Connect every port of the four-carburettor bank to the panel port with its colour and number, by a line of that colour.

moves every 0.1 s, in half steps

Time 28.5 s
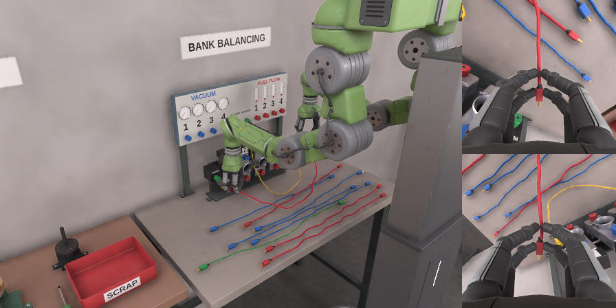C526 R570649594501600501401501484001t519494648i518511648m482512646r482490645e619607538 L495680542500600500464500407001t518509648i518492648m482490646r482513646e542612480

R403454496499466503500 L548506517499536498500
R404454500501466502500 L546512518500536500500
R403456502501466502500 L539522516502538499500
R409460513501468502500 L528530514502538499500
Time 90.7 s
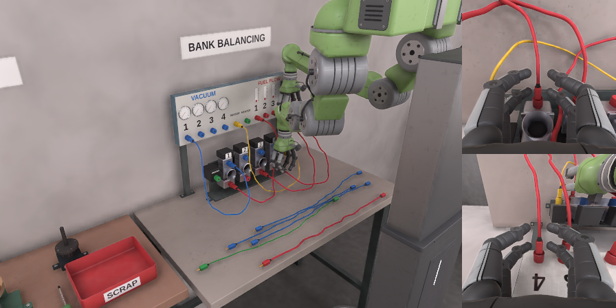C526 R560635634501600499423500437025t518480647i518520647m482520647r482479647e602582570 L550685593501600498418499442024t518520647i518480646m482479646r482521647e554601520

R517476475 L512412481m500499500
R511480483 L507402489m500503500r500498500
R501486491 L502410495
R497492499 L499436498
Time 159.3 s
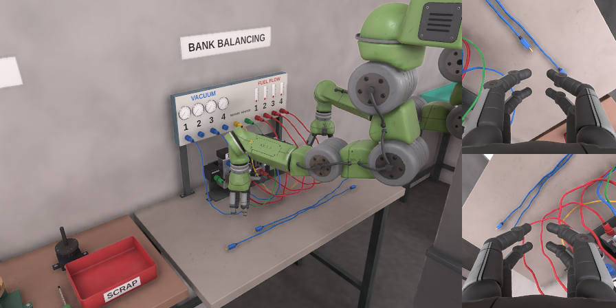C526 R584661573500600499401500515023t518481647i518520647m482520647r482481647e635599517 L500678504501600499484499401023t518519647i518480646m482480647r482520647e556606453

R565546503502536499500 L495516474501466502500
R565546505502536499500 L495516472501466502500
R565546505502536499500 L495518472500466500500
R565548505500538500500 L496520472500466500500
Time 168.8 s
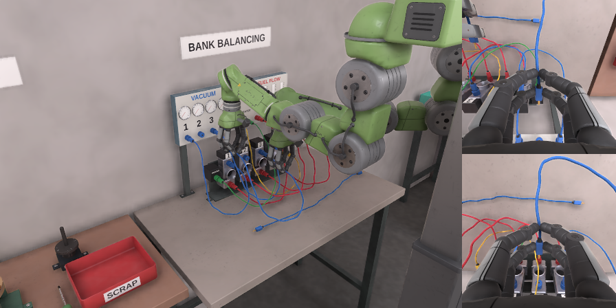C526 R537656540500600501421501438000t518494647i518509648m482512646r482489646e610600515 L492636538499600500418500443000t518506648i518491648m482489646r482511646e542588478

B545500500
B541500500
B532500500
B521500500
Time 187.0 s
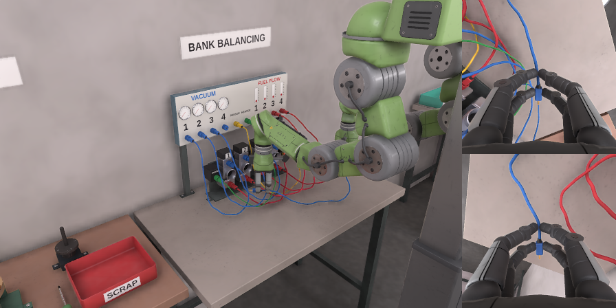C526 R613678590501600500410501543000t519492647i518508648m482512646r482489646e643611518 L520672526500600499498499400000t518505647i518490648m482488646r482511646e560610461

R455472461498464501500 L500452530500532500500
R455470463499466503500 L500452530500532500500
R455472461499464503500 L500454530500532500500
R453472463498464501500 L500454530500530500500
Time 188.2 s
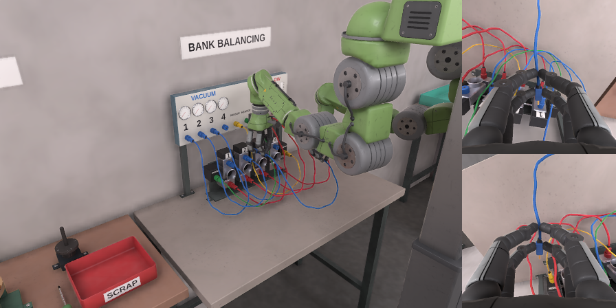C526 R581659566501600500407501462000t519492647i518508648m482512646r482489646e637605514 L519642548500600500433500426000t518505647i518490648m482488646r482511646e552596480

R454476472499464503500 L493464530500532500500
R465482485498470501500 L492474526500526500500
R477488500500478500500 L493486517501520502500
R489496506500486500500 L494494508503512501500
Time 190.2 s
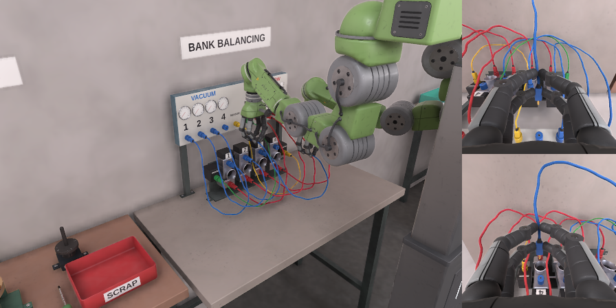C526 R568655570500600500420500441000t519492647i518508648m482512646r482489646e627604523 L513635560499600500418500443000t518505647i518490648m482488646r482511646e544592494

B536501501
B526500500
L507494489 B511500500
hold
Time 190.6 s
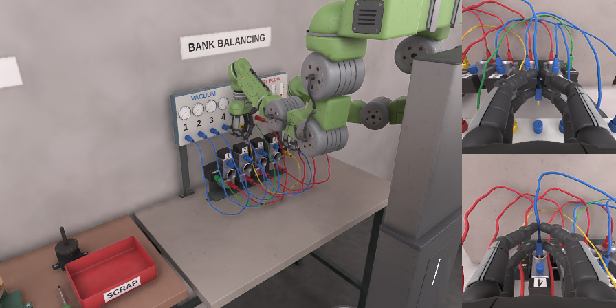C526 R559657582501600499420500440000t519492647i518508648m482512646r482489646e620604532 L503638572500600499418499443000t518505647i518490648m482488646r482511646e538592502

hold
hold
hold
hold
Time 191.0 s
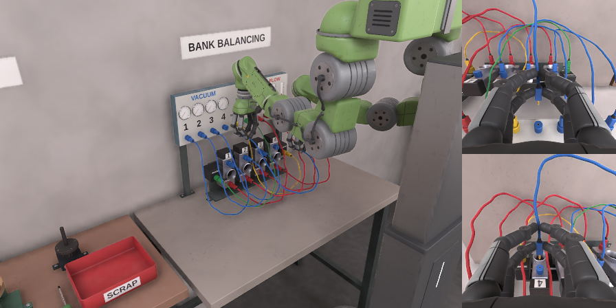C526 R561655578500600500420500440000t519492647i518508648m482512646r482489646e620604531 L506635568499600500418499443000t518505647i518490648m482488646r482511646e538592502

hold
hold
hold
hold
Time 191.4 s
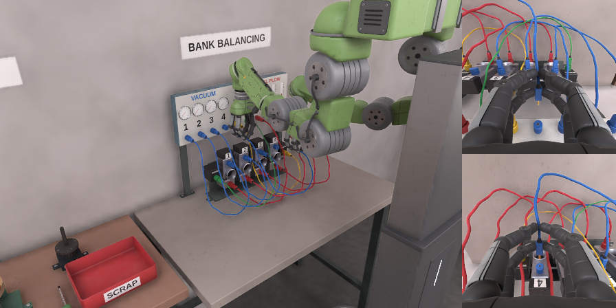C526 R560656580500600500420500440000t519492647i518508648m482512646r482489646e620604532 L504637570500600499418499443000t518505647i518490648m482488646r482511646e538592502

hold
hold
R496508508 L494500506
R491516512 L489500512
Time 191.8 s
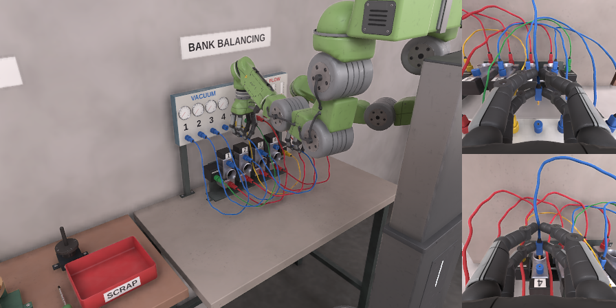C526 R560656580500600500420500440000t519492647i518508648m482512646r482489646e620604532 L505636570499600500418499443000t518505647i518490648m482488646r482511646e537592503

R487526517 L486498520
R484530520 L485496524
R483530525 L485496522
R483524525 L484496520
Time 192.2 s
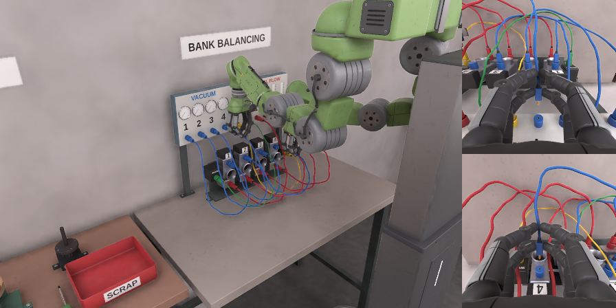C526 R557663584500600499420500440000t519492647i518508648m482512646r482489646e616606536 L501636575500600499418499443000t518505647i518490648m482488646r482511646e535590508

R486512520 L489496517503500501500
R489502512 L493498511
hold
R502498499
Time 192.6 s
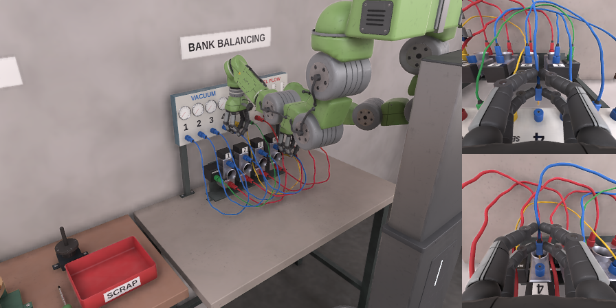C526 R554664588500600500420500440000t519492647i518508648m482512646r482489646e613606538 L499636578499600500418500443000t518505647i518490648m482488646r482511646e533589510

hold
hold
hold
hold
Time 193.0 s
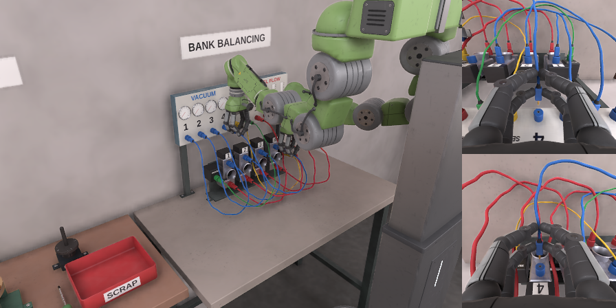C526 R554664588500600500420500440000t519492647i518508648m482512646r482489646e614607538 L499636578499600500418500443000t518505647i518490648m482488646r482511646e533589510

hold
hold
R499498498 L502498499
hold
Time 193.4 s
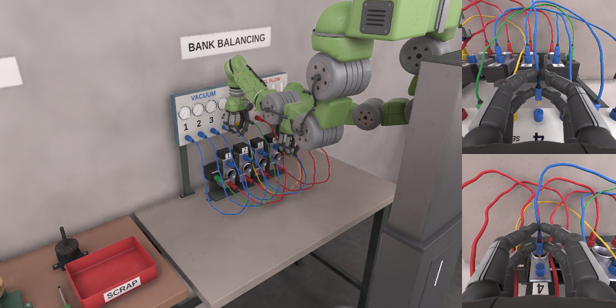C526 R554664588500600500420500440000t519492647i518508648m482512646r482489646e613607538 L499636578499600500418500443000t518505647i518490648m482488646r482511646e533589510

hold
hold
hold
R493500511 L493500509499498498500
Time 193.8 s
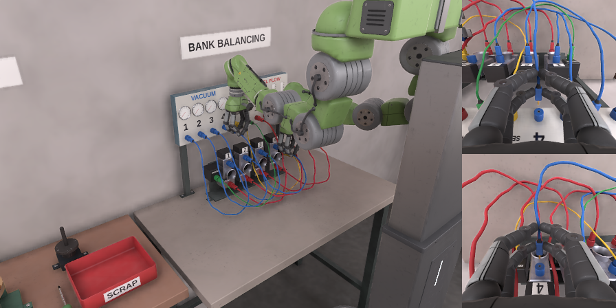C526 R554664588500600500420500440000t519492647i518509648m482512646r482489646e613607538 L499636578499600500418500443000t518505647i518490648m482488646r482511646e533589510

R486504522 L483504519
R483502525 L481502524
R484500520 L484500520
R487498517 L489496517502498499500
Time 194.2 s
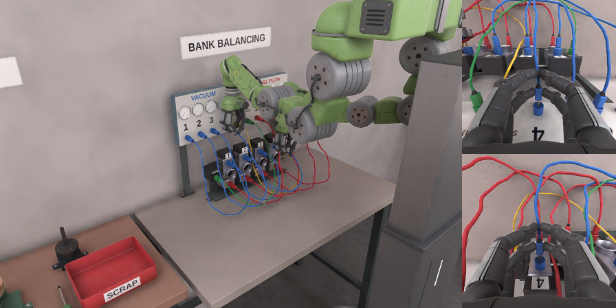C526 R550665593500600500420500440000t519492647i518509648m482512646r482489646e609605542 L495637583501600499419500442000t518505647i518490648m482488646r482511646e530586515

R491496512503500501500 L491496512
R494494508 L496496506
R496496506
hold
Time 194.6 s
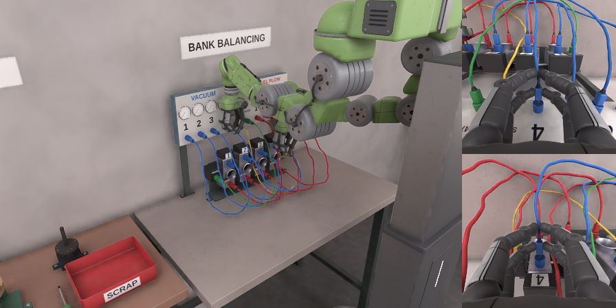C526 R550665594500600500420500440000t519492647i518508648m482512646r482489646e608605543 L495636584501600500419501441000t518505647i518490648m482488646r482511646e529585517

hold
hold
L497498503501500502500
L498498501
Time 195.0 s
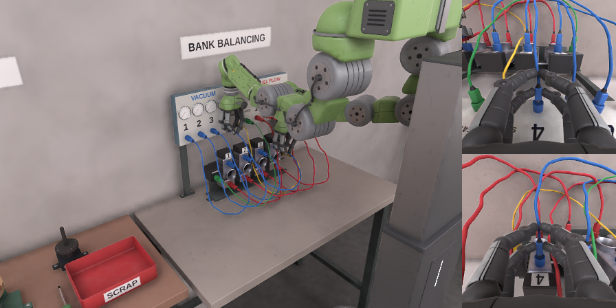C526 R550665594500600500420500440000t519492647i518508648m482512646r482489646e608605544 L494637585501600500419500442000t518505647i518490648m482488646r482511646e529585517

hold
hold
R494494508 L498496505
R489492517 L493494509
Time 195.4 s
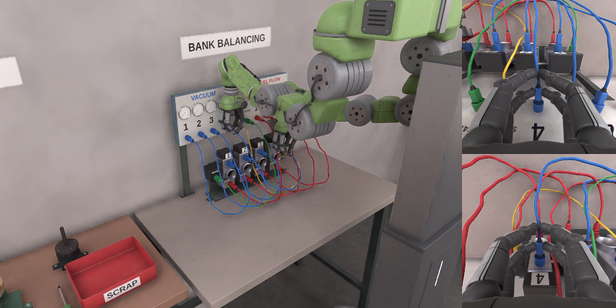C526 R549665595500600500420500440000t519492647i518508648m482512646r482489646e608605544 L494636585500600500419500442000t518505647i518490648m482488646r482511646e529585517

R485490522 L491494512
R480488526 L488496515
R481490526 L486496520
L485494522
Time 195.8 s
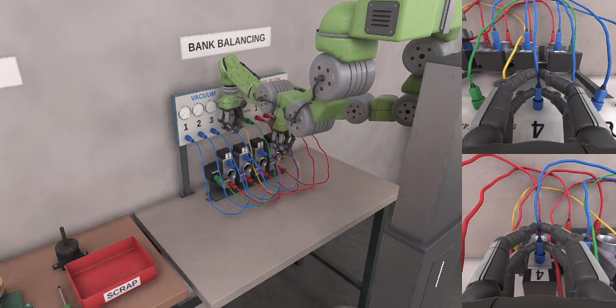C526 R549664596501600499420500440000t519492647i518509648m482512647r482489646e605604546 L493636585501600499419500442000t518505647i518490648m482488646r482511646e527583519

R486492520 L485494522
L485494522
L486496520
R486494520
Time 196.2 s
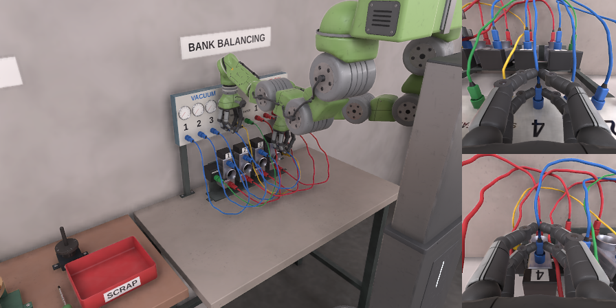C526 R548664596501600499420500440000t519492647i518509648m482512647r482489646e605604547 L493636586501600499419500442000t518505647i518490648m482488646r482511646e527582520

hold
hold
hold
R493496511t499526484i500463475m500464478r500533480 L493498509502500499500t500475483i500537474m500534479r500466479
R501498502501500502500t499512492i500480487m500480489r500518490 L500498500500500500500t500489492i500520487m500519490r500482490
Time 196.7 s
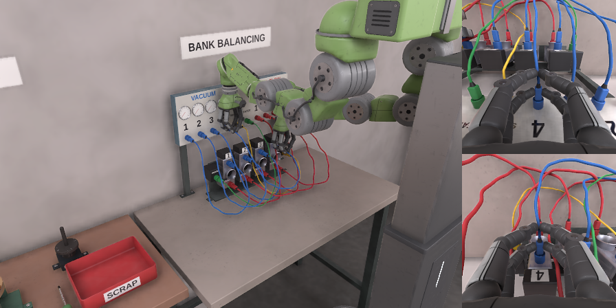C526 R549664596500600500420500440000t519492647i518509648m482512647r482489646e605604546 L493636586501600499419500442000t518505647i518490648m482488646r482511646e527582520

R500498500500500500500t500495498i500502497m500500498r500499499 L499498498500500500500t500508498i500499497m500500499r500501499
Rt500489500i500511499m500507500r500491501 L500498500t500514500i500490499m500493501r500508501
Rt500488500i500513500m500508500r500490501 Lt500515501i500489500m500492501r500509501
R502494499m500507501r500491502 L503496497t500510501i500489501m500492501r500509501
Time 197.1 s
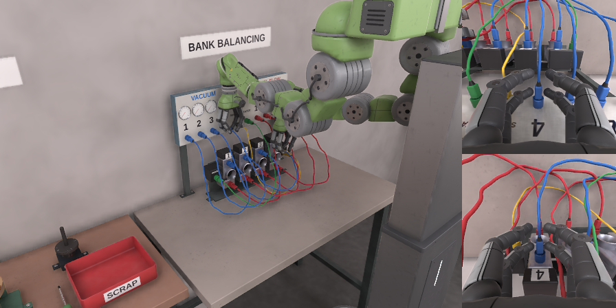C526 R548664596501600499420500440017t519483646i518516646m482517646r482483646e606604545 L493636586501600499418500442017t519517646i518484646m482483646r482516646e527583519

R506484494t500497500i500505500m500505500r500493501 L511488483t500503500i500496500m500497500r500504500
R510470486i500501500m500503500 L525478468t500499500i500499500r500501500
R520452472i500499500m500502500 L543476442r500499500
R530440460r500499500 L556482419m500501500
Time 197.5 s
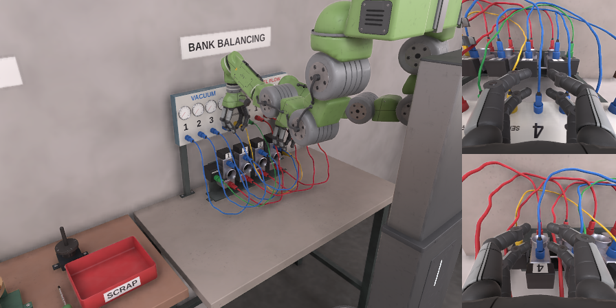C526 R551657593500600500420500440025t519480646i518520646m482522646r482477647e609603543 L499632578501600499419500442024t519520647i518480646m482480646r482520647e531585513

R538446446r500501499 L550494402
R547462439m500498500r500503499 L535506394e535532418
R556472442r500503500e549506458 L517520392
R560476454 L503526399
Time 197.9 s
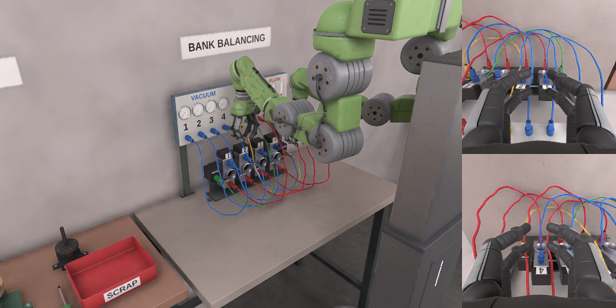C526 R561649581500600501420500440024t519480646i518520646m482521646r482479646e618601534 L505634556501600500419501442023t519519647i518480646m482480646r482520647e540592494

R542486475m500498500 L498520435
R516494492m500499500r500501500
R511498500t500496500i500504500m500504500r500496500 L498506488t500504500i500497500m500496500r500503500
R537488502t500490500i500510500m500510500r500490500 L494518453t500509500i500491500m500491500r500509500
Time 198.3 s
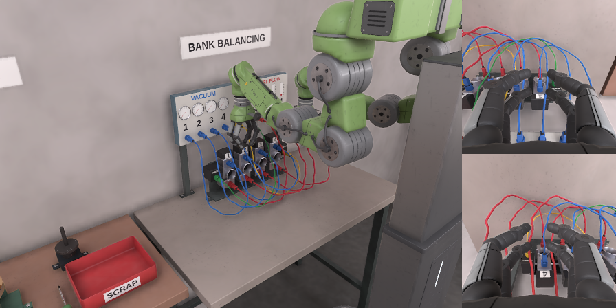C526 R565648579500600500420500440025t519479646i518520646m482520646r482480647e623601530 L504636551501600499418501442024t519520647i518480646m482480647r482520647e542594487

R566474500t500488500i500513500m500513500r500487500 L490528412t500513500i500487500m500487500r500513500
R583466501 L491530391
R583466507 L491530391
R576470516 L488530400
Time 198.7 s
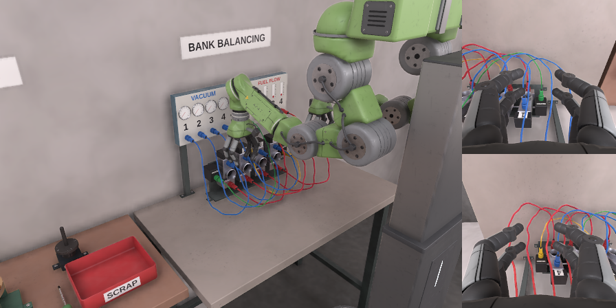C526 R582641580500600500420500440049t519468646i518533646m482533646r482467647e630601526 L502643528501600500419501442049t519533647i518467646m482468647r482532647e547600473

R564476520 L485530416
R546484516 L488524441
R529492509 L494514464
R514494504 L498506482
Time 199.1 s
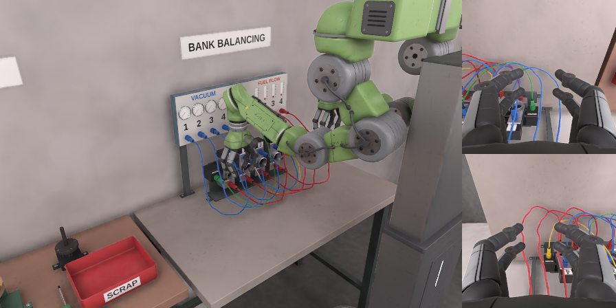C526 R590638583500600500420500440050t519467646i518533646m482533646r482467647e633602525 L500647519501600500418501442050t519533647i518467646m482467647r482533647e551604466

R502498499500500500500 L501498497500500500500
hold
R503498497
hold
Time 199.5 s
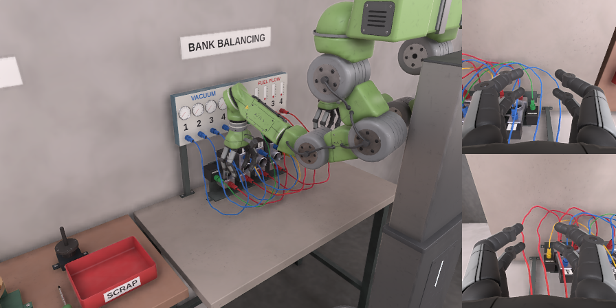C526 R590638583500600500420500440050t519467646i518533646m482533646r482467647e633602525 L500647519501600500418501442050t519533647i518467646m482467647r482533647e551604466

hold
hold
L499500498
hold
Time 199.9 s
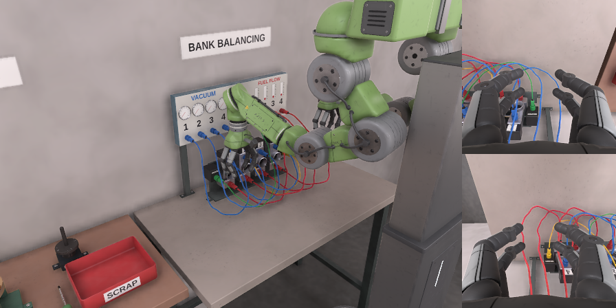C526 R590638583500600500420500440050t519467646i518533646m482533646r482467647e632602525 L500647519502600499418501442050t519533647i518467646m482467647r482533647e551604466

hold
hold
hold
hold
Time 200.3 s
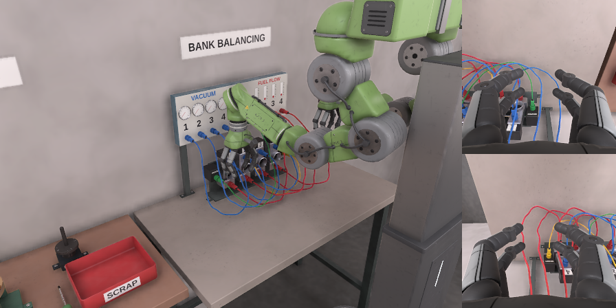C526 R590638583500600500420500440050t519467646i518533646m482533646r482467647e633602525 L500647519502600499418501442050t519533647i518467646m482467647r482533647e551604466

hold
hold
hold
hold
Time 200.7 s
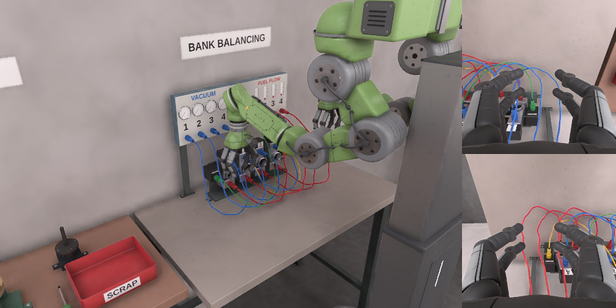C526 R590638583500600500420500440050t519467646i518533646m482533646r482467647e633602525 L500647519502600499418501442050t519533647i518467646m482467647r482533647e551604466

done
